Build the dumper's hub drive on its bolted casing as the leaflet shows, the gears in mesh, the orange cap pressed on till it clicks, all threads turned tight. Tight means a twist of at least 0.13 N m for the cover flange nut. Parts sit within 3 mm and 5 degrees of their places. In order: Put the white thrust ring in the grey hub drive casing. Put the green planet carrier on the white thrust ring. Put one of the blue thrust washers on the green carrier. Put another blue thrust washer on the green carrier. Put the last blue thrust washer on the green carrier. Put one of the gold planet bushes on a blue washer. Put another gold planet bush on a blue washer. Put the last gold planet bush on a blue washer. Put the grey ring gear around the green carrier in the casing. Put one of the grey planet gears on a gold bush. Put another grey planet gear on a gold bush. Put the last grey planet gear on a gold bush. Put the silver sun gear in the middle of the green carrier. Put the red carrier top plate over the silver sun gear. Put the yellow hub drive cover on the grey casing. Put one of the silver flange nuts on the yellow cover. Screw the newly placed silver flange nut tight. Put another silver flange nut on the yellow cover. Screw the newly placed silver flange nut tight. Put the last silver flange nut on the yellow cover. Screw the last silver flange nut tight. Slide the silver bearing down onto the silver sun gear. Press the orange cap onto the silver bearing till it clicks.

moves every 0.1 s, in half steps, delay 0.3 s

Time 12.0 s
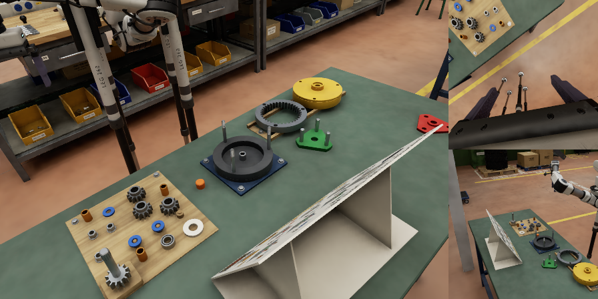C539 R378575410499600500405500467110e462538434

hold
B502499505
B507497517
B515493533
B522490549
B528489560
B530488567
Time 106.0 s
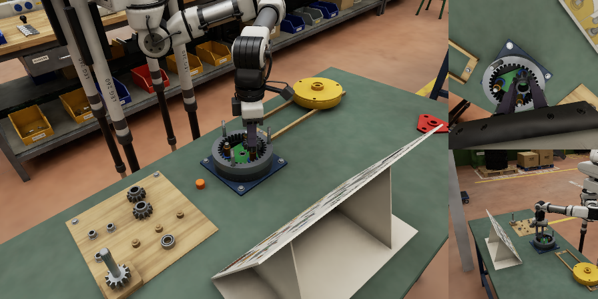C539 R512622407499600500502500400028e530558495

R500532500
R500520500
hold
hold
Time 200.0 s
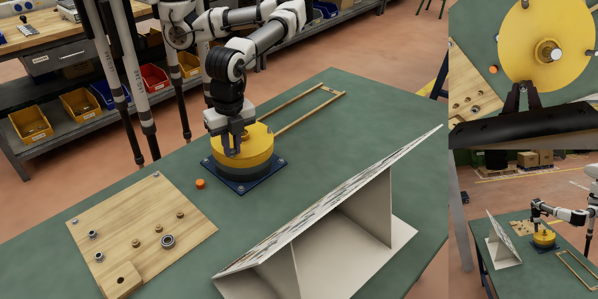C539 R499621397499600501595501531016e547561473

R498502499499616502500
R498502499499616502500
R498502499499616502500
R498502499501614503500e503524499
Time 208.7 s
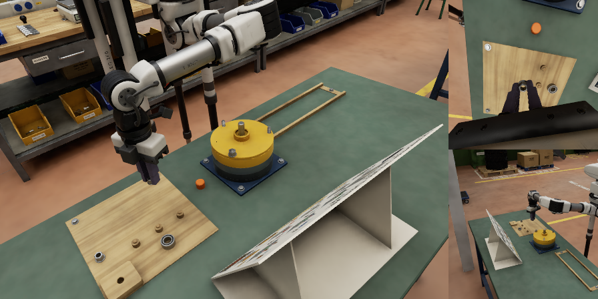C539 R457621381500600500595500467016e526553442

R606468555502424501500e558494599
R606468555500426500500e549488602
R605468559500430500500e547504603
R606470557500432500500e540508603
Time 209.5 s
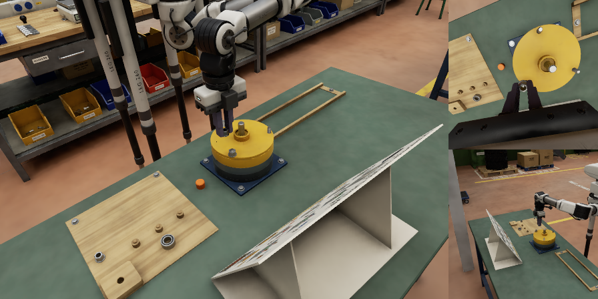C539 R498608404500600499578501562016e546549479

R570520537500444500500
R539530521500456500500
R514524509501474498500
hold
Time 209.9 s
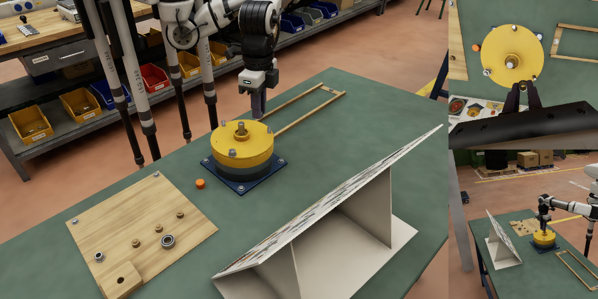C539 R519605415500600500545500589016e549548500

hold
hold
hold
hold
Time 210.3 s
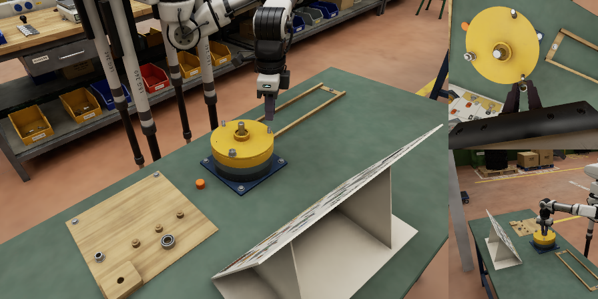C539 R524610418500600500525500597016e549548504

hold
R498518499499500502500
R498536499
R498540499501500503500
R498530499
R498526499
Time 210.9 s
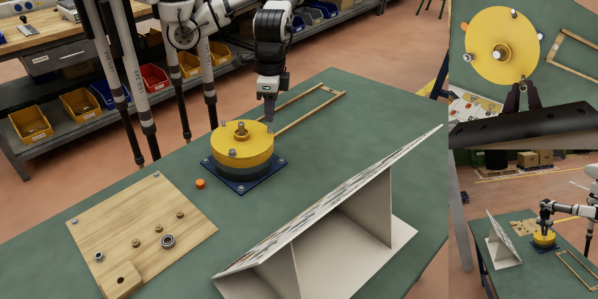C539 R524613418499600500525500597016e549549504

R500524500
R500518500
hold
hold
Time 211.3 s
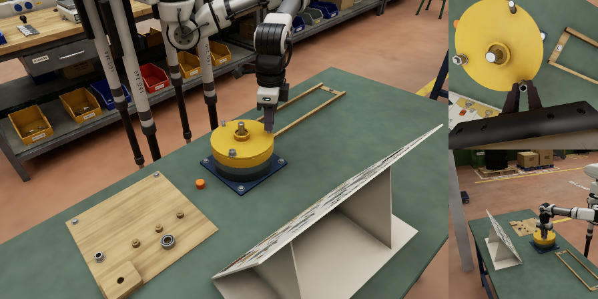C539 R524619418499600500525500597016e550552503

R501502498498546499500
R501502498497592501500
R499502497497614501500
R499502497497616501500e509538499
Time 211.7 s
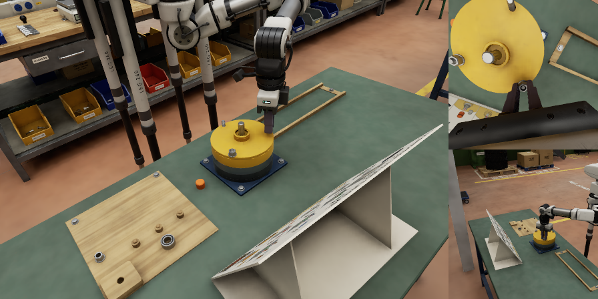C539 R524620418499600501527500596016e550552503

R499502497497616501500
R499502497497616501500
R499502497497616501500
R499502497499616502500
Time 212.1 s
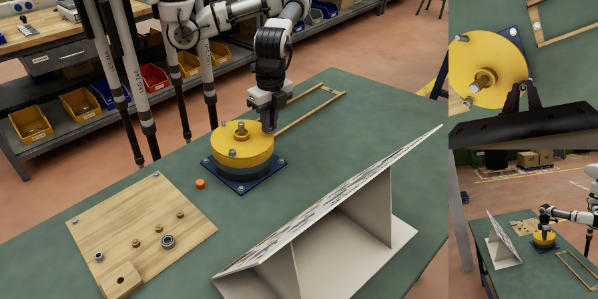C539 R524620418499600501588501547016e552558503

R499502497499616502500
R499502497499616502500e505534497
R499502497499616502500
R499502497499616502500
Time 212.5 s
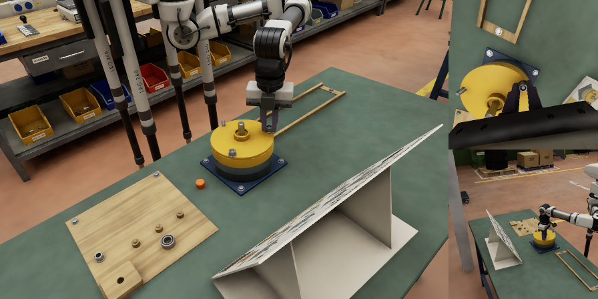C539 R524620418499600500591501458016e553564503

R499502497499616502500
R499502497499616504500
R499502497499616502500
R499502497499616502500
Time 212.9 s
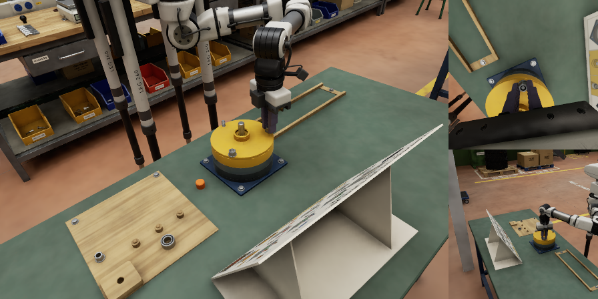C539 R524620418500600500540500408016e553568502

R499502497499616502500e501522496
R499502497499616502500
R499502497499616502500
R499502497499616502500
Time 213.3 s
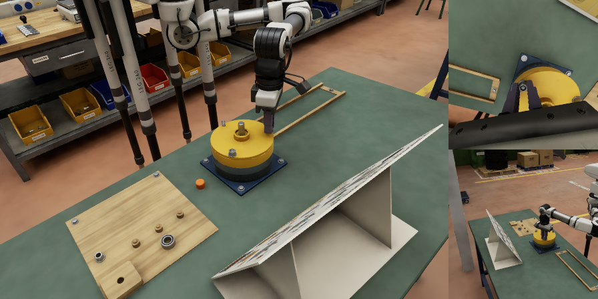C539 R524620418499600500460500409016e554571502

R499502497499616502500
R499502497499608502500e502522501
R499502497499570502500
R499502497499528502500
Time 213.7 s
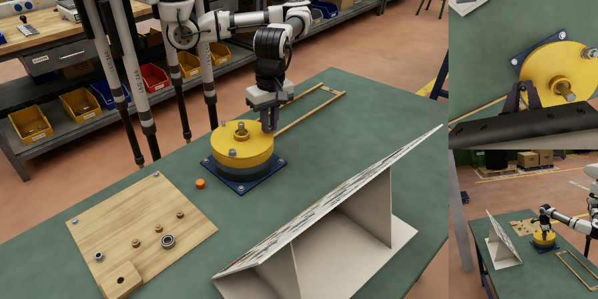C539 R524620418499600500405499468016e554574502

hold
hold
R500500500500500500500
hold
